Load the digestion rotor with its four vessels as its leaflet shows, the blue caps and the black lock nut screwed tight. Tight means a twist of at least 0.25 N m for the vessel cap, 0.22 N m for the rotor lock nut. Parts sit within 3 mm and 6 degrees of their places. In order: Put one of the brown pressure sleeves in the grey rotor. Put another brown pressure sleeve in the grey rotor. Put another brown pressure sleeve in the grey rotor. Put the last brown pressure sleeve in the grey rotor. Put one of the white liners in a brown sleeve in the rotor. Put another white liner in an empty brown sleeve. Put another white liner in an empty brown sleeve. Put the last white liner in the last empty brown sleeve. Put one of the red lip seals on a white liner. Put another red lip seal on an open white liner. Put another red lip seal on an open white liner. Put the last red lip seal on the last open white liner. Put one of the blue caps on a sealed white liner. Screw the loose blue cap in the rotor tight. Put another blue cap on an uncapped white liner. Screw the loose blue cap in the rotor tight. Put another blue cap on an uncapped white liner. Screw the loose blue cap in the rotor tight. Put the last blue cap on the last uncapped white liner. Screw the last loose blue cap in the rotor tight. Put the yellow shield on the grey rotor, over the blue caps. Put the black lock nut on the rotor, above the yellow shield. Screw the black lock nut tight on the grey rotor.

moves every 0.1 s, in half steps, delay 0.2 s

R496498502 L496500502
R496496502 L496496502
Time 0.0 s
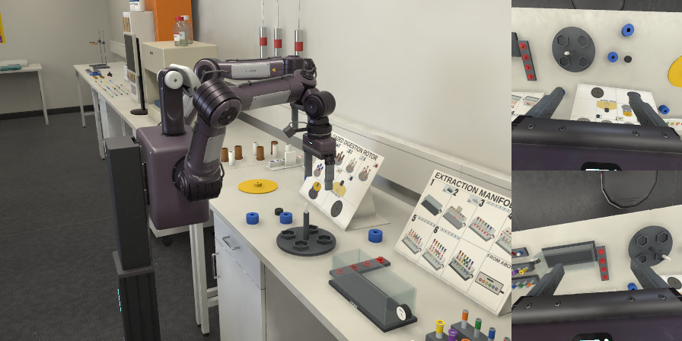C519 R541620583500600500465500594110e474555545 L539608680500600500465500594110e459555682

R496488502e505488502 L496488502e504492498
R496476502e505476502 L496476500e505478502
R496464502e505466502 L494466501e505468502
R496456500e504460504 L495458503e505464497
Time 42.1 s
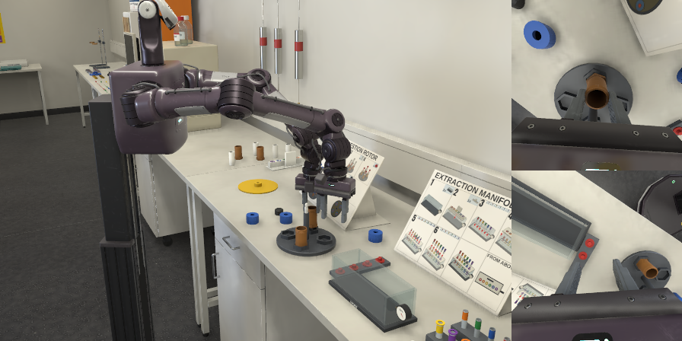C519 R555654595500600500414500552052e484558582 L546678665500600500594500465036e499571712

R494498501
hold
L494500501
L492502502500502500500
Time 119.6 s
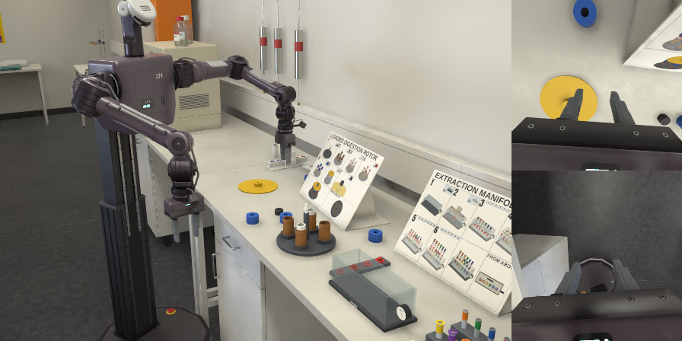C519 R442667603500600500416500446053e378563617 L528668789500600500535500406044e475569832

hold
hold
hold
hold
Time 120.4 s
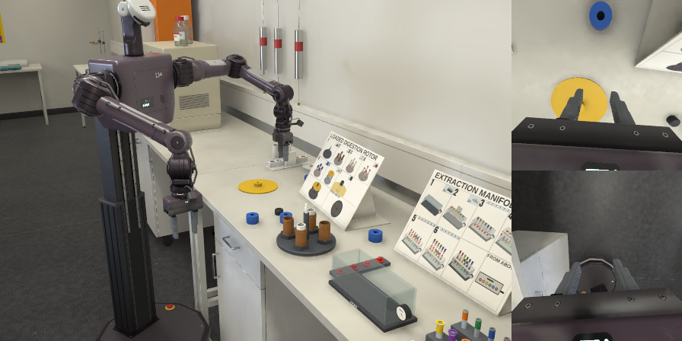C519 R441667605500600500416500446053e377562620 L527668792500600500535500406044e474569835

hold
L502496517501496497508
L505494545502492495500
L507494571503488492500
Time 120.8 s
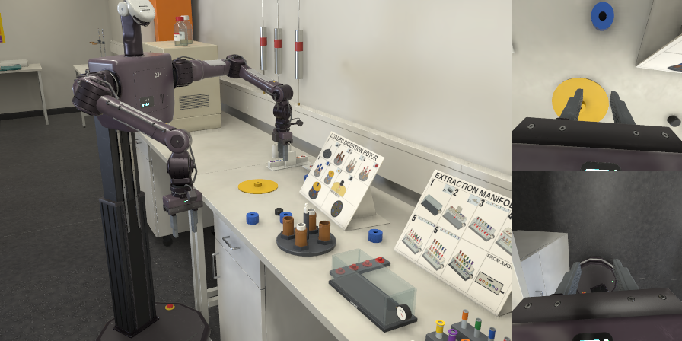C519 R442668605500600500416500446053e377563620 L528668793501600500536500407044e474569836

L510494587504486491500
L515494596506484490500
L518492598505482488500
L516492599505480488500
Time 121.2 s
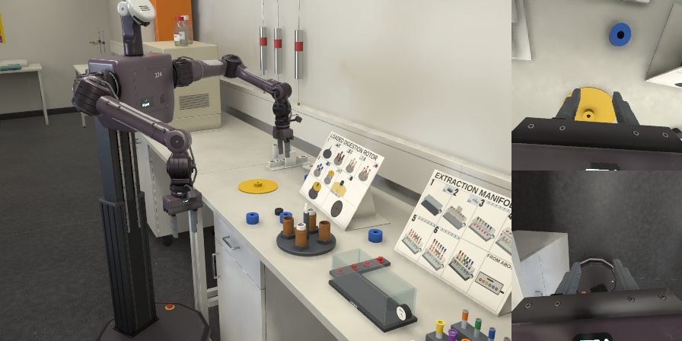C519 R441668605500600500416500446053e377562620 L530667808506600503544500410052e466569842

R497500499 L515492600508482489500
L516490602508482489500
L516490602508482489500
L514492603508482489500e485506505
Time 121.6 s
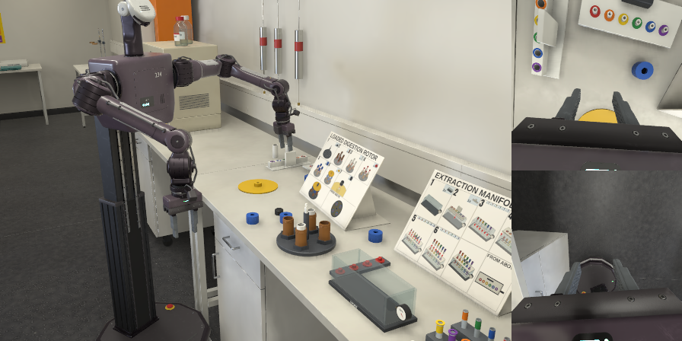C519 R442668605500600500416500446053e377563620 L534666830513599509556500417052e459570847

L515492605508482489500e489508505
L514494603508482489500
L509496603511480490500
L508500601511480490500
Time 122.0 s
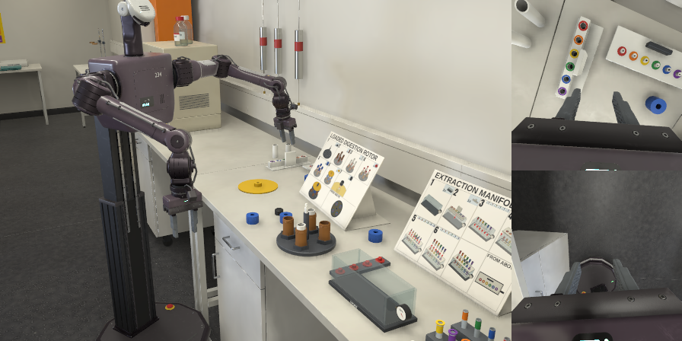C519 R442668605500600500416500446053e377563620 L538664854519597516567500426052e456570849

L507506602511482490500
L503510604512482492500
L500514603510482493500
L499520601510482493500
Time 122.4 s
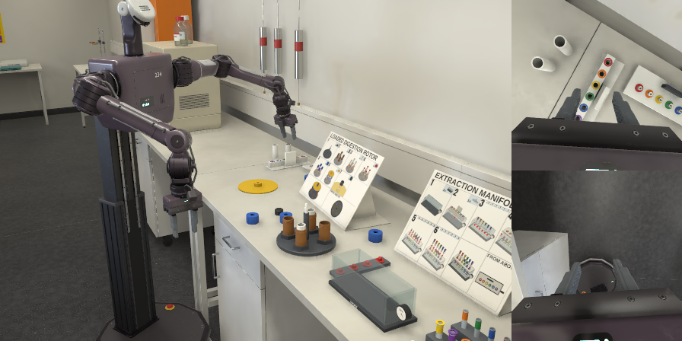C519 R442668605500600500416500446053e377563620 L541666880522593528579500438052e458570848

L498524598512482492500
L498528584510484493500
L498532566506490495500
L497532539
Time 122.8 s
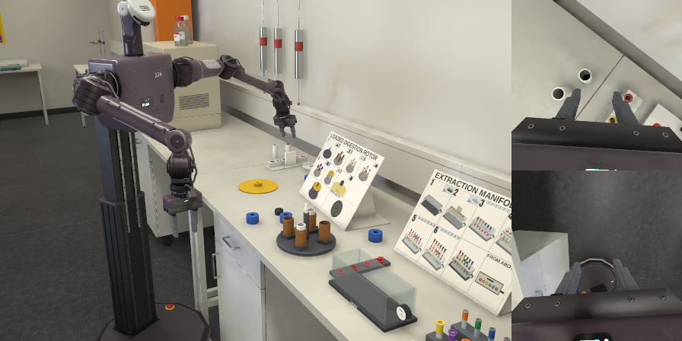C519 R442668605500600500416500446053e377563621 L541671899522590537585500448052e468572841

L495530516502498499500e514544475
L493518504
hold
hold
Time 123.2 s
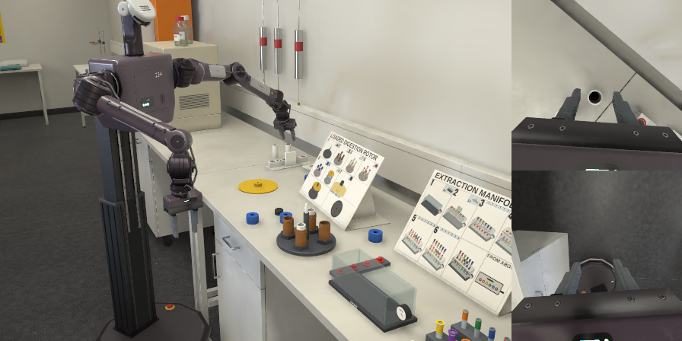C519 R442668605500600500416500446053e377563620 L541678907522589539587500451052e472580836

hold
hold
hold
hold
L493496499
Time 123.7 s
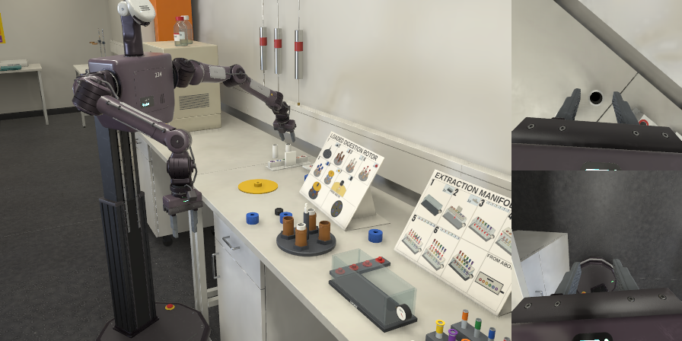C519 R442668605500600500416500446053e377563620 L541678907522589539587500451052e472580836

hold
hold
hold
hold
L499512498
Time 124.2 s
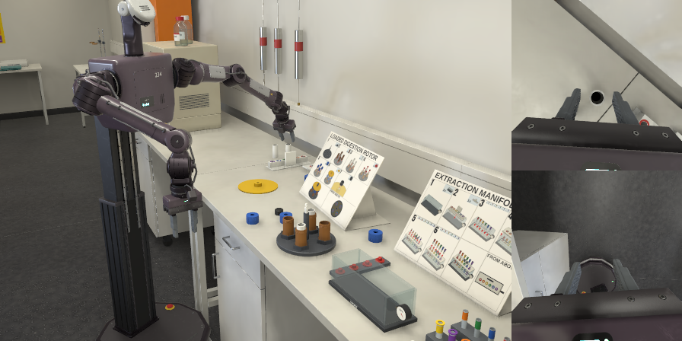C519 R441668605500600500416500446053e377563620 L541678907522589540587500451052e472579836

L500524496
L498528496
L497520499
L496510497
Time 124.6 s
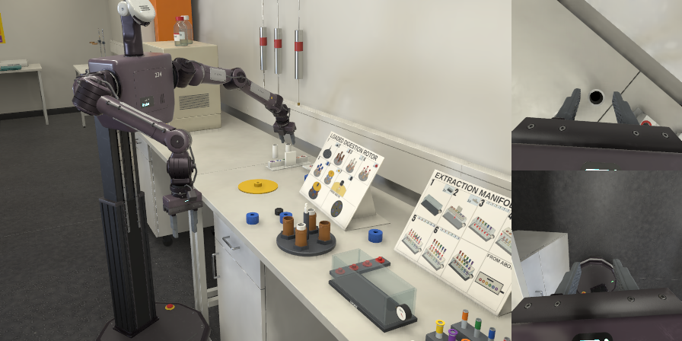C519 R442668605500600500416500446053e377563620 L541682907522589540587500451052e473585833

L496500497
hold
L495496498500500500460
L495496498500500500460
L495498498500500500460
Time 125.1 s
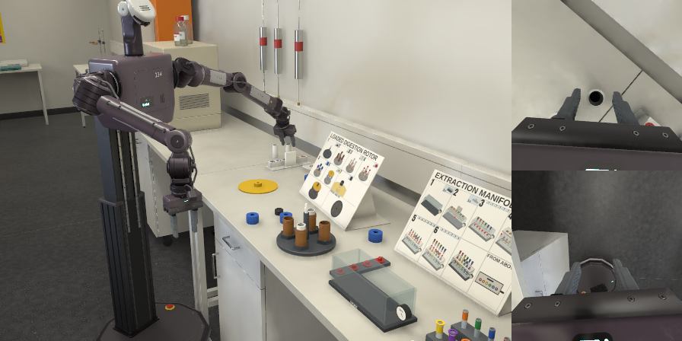C519 R441668605500600500416500446053e377563620 L541684906522589539587500451052e473587833

hold
L497496499500500500460
L497496499500500500466
hold
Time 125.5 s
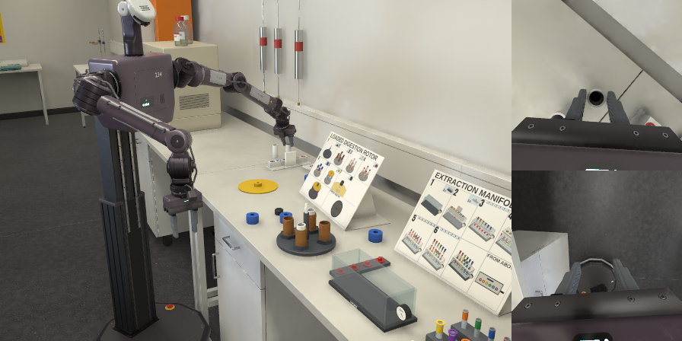C519 R442668605500600500416500446053e377563620 L541684907522589539587500451029e473587832

hold
L496492497
L496472497501504497500
L496448497501508497500
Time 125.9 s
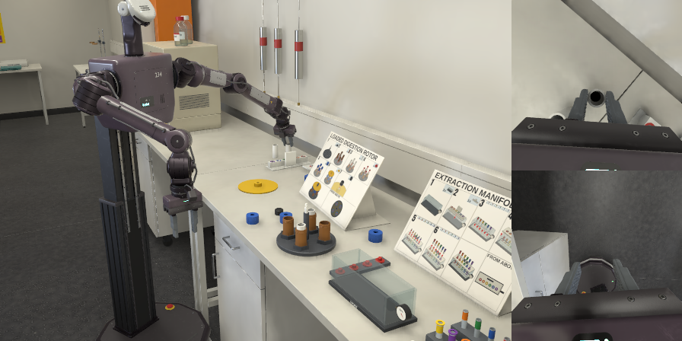C519 R442668605500600500416500446053e377563620 L541684906522589539587500451029e473587832

L495422489500512500500
L497406477498516501500
L497404459498518501500e436448555
Re506500504 L499408445498520501500e435458544
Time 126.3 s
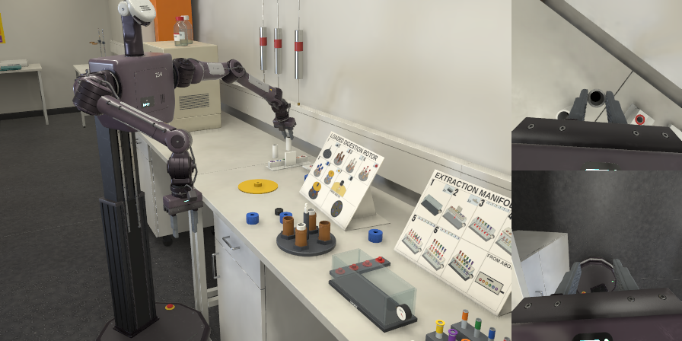C519 R442668605500600500416500446053e377563620 L542669904526589538583500444029e466571843

L503418427500520500500
L504432411500520500500
L507452398500520500500
L506470392500520500500
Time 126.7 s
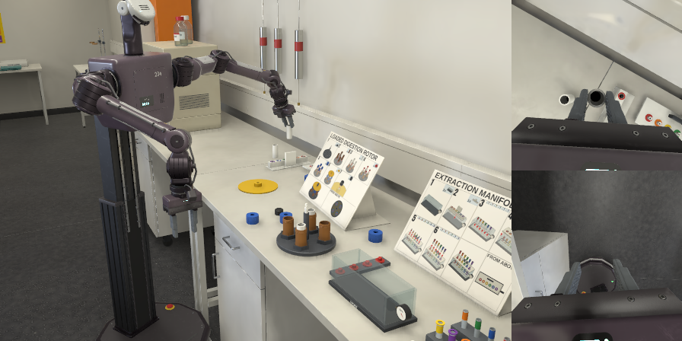C519 R441668605500600500416500446053e377562621 L543651886532589533572500430029e452564851

L506486387500520500500
L504496388500520500500
L502502389498518501500
L502502389498518501500
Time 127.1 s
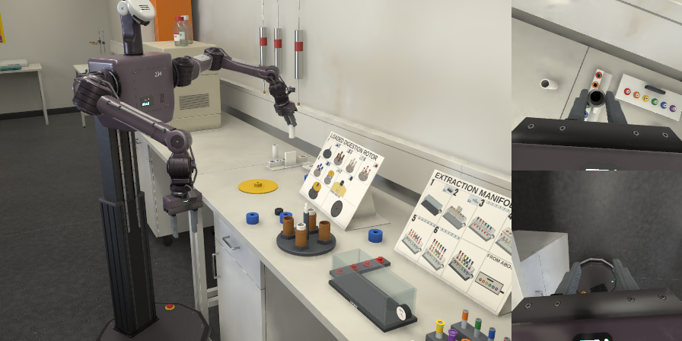C519 R442668605500600500416500446053e377562621 L544648865536589529562500421029e448562853

L500502388500520500500
L497504387500520500500e518514491
L495504388500520500500
L495502388500520500500
